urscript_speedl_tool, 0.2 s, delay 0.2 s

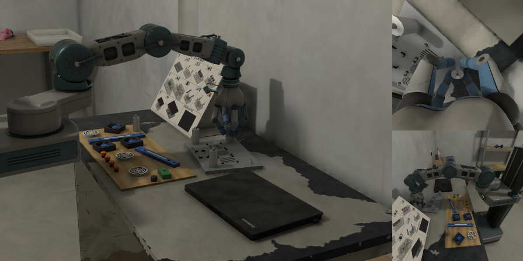R 122 586 1758, 0 100 0, 97 0 24, 24, tips 0 -21 157, 21 0 157, 0 22 158, -22 0 157. Base. Camera 641, 0 32 95, 100 -1 0

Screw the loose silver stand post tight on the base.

speedl(in_tool([-0.003, 0.001, -0.002, 0.00, 0.01, -1.88]), a=5)
rq_move(203)
set_thumb([0.000, -0.008, 0.000])
set_index([0.000, 0.000, 0.000])
set_middle([0.000, 0.005, 0.000])
set_ring([-0.006, 0.000, 0.000])
set_base([0.000, 0.000, 0.00])
